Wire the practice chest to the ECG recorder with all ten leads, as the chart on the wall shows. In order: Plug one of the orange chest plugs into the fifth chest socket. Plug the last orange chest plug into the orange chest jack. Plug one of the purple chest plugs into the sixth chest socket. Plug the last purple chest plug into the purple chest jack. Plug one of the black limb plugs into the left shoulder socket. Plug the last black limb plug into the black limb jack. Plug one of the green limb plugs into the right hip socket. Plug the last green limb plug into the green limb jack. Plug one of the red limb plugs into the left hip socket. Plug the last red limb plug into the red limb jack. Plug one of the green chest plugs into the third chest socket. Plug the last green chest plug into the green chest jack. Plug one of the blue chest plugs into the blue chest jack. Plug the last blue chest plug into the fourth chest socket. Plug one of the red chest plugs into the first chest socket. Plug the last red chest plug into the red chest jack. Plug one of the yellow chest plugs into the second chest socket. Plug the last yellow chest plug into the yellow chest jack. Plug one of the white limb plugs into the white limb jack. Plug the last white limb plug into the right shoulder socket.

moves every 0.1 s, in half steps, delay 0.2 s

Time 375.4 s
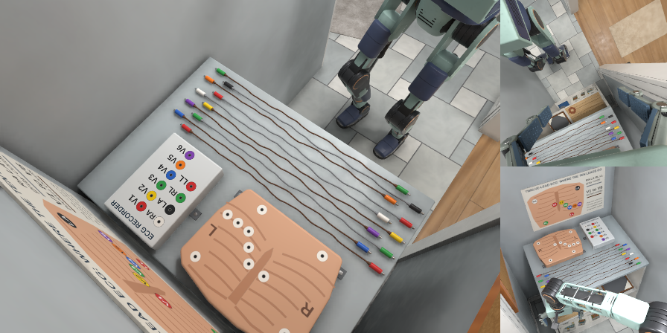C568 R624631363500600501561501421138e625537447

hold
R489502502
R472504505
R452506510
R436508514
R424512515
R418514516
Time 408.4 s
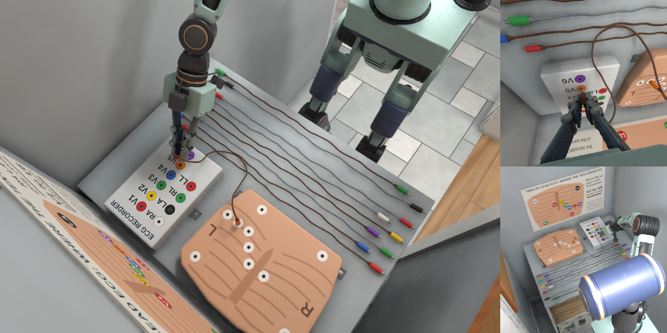C568 R447682335472582450587500451011e517565410

R499508496
R496508493
R498508494
R499508498
R500510500
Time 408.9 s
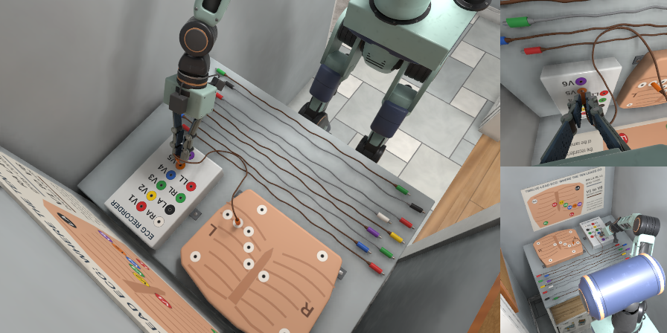C568 R447684335472582450587500451011e516566410

hold
hold
R501518502
R503524503
R501530504
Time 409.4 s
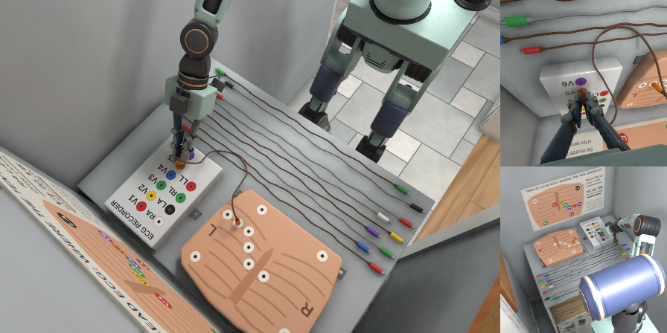C568 R447684335472582450587500451011e515566411

R501534504
hold
hold
R501528502
R501524502
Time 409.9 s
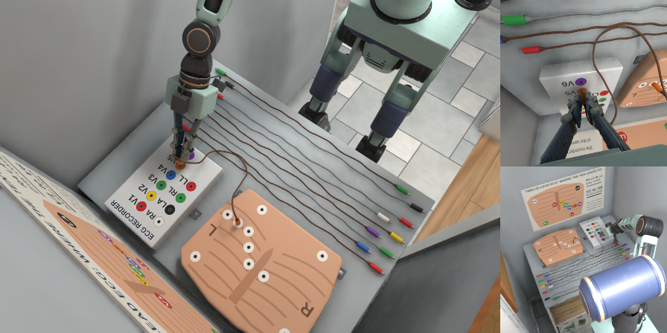C568 R447684335471580448587501451011e514567413

R500518500
R500514500
hold
hold
R501508502
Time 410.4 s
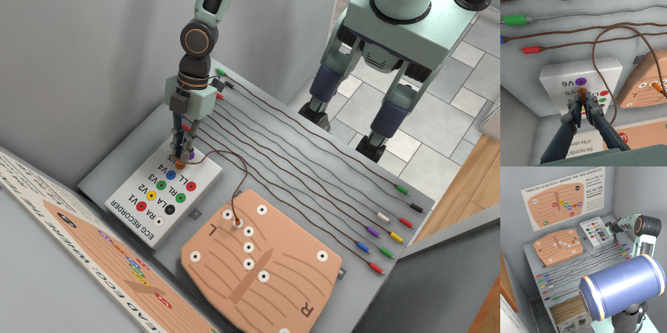C568 R447684335472581449587500451011e515567411

R501500502
R501490502
R500482500
hold
R500496500
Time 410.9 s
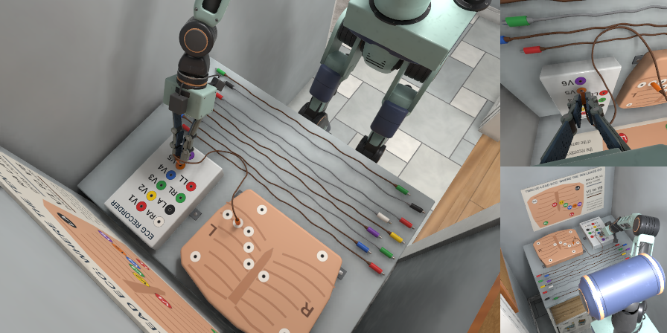C568 R447683335472582450587500451011e516566410

hold
hold
R497504500
R494508500
R496512501
R498512501
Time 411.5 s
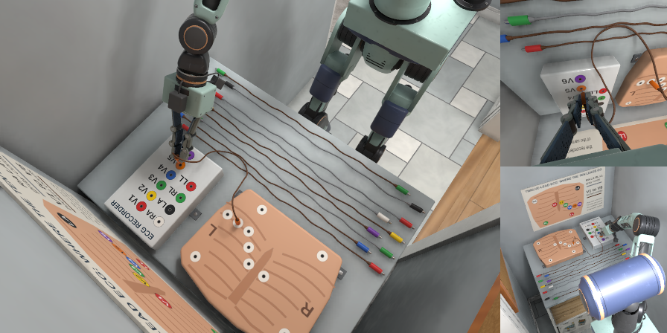C568 R447682335472582450587500451011e517565410

R500514500
R501516502
R503518503500500500500
R501522504
R501524504
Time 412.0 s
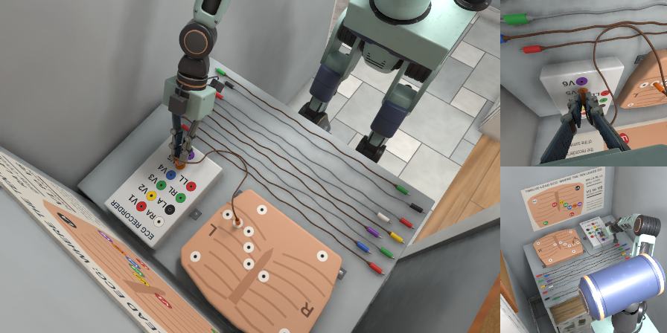C568 R446685335471581449587500451011e514567411

R502524506
R502524506
hold
R501510504
R501506502
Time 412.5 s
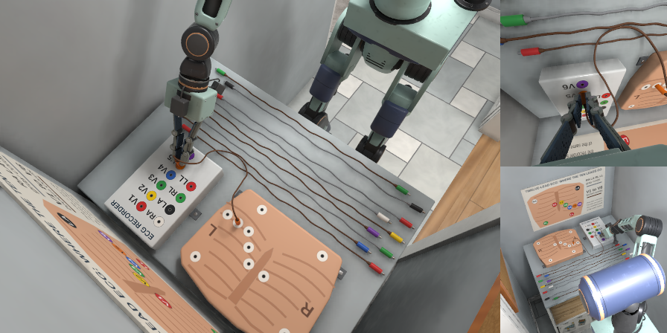C568 R446687335471581449587500451011e513569413

R501500502
R501496502
hold
hold
R500496503500500500510
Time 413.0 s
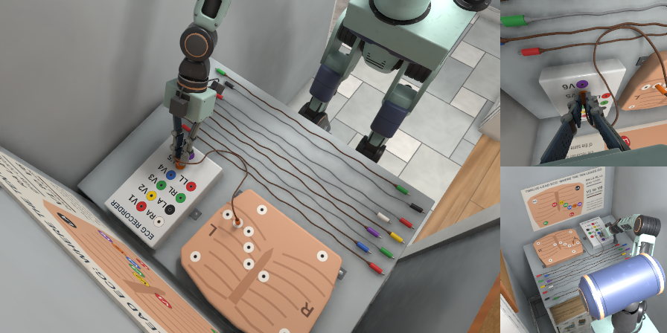C568 R446686335472582450587500451011e514568411

R500496503500500500507
hold
hold
R503494503
R506482510
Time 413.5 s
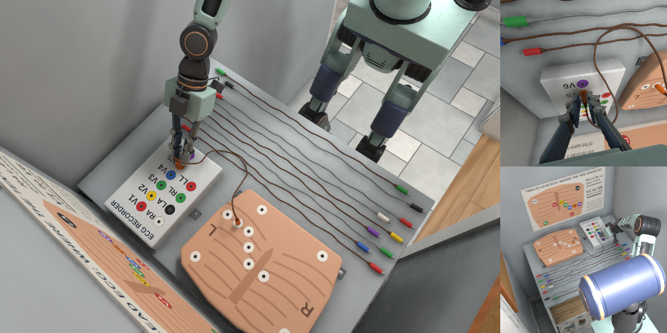C568 R446686335472582450587500451018e514568411

R513464521e526468506
R517450530500502497500e539456509
R523440533502506493500
R527438535502510487500
R540438526503514479500
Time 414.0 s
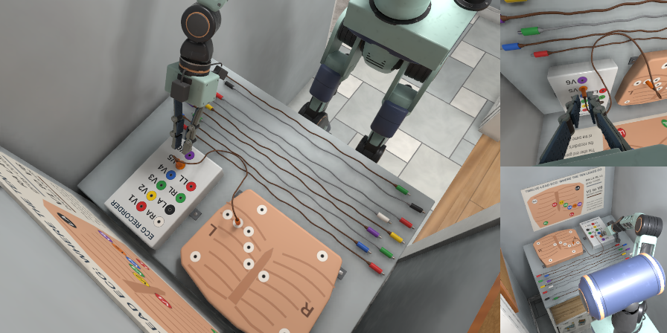C568 R449677340472582450586499450018e520561413

R554446511505518472500
R567460495507522471500
R575476481507524468500
R578488471507524468500
R575496465505522469500
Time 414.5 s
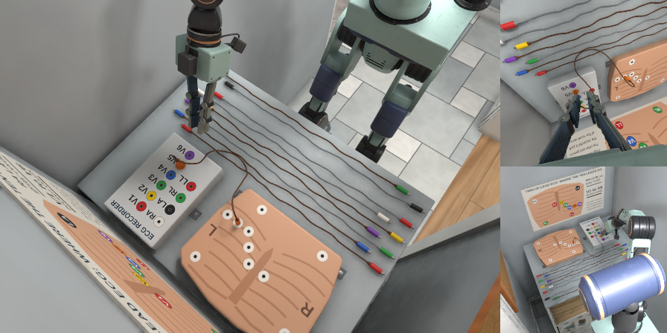C568 R463663344483589457575484436018e536549408

R575500462505522469500
R574500463505522469500
R573500462505522469500
R574502463505524469500
R572502465505522469500
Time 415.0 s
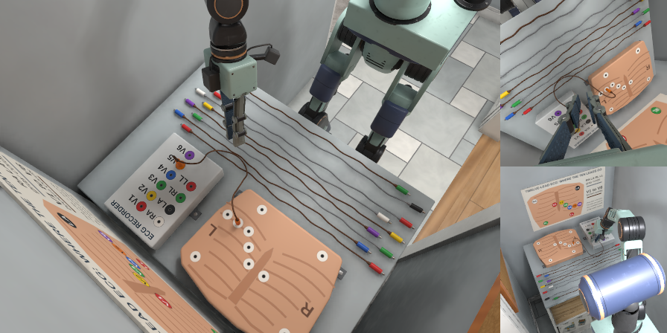C568 R481662335498593463555470422018e544547401

R574500463505522469500
R573500462505524469500
R571502463505522469500
R571502463504522468500
R570502464505522469500
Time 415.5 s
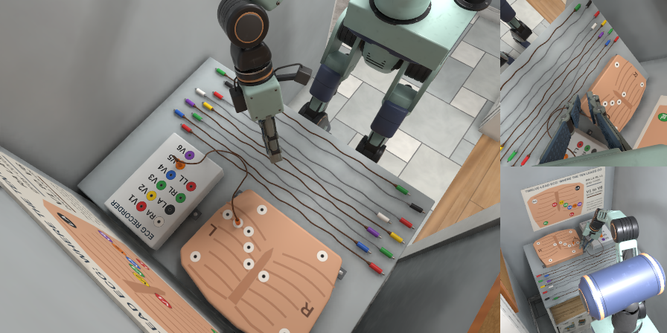C568 R501662325517593467526463411018e546548395

R571502463505524469500
R571502463504524471500
R571504466504524471500
R571504466502522469500
R568510466504522468500
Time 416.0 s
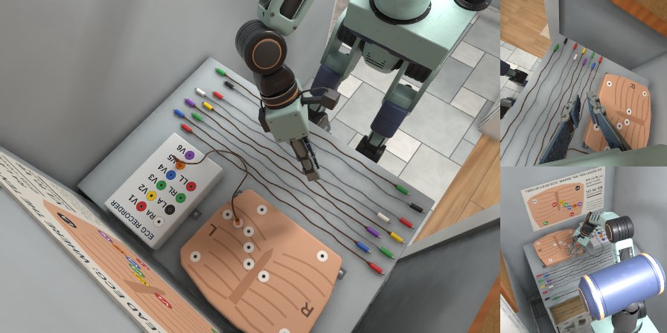C568 R523662314537586465492465407018e546550390

R564522467505522469500
R558536469504524471500
R546550474504524471500
R536564480505524469500
R524576485505524469500
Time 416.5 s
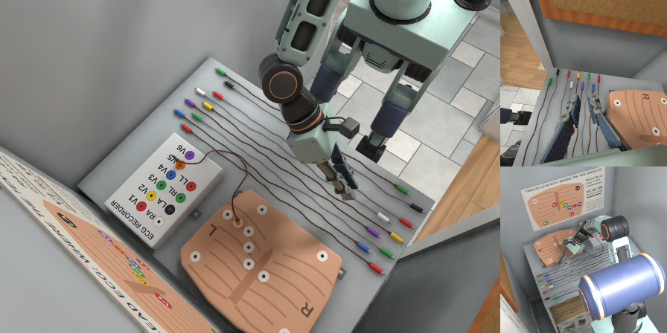C568 R540668305551575459463476410018e543554385

R512576490505522472500
R506572492505522472500
R503562495504522473500
R500544497502516480500
R499528498501510489500
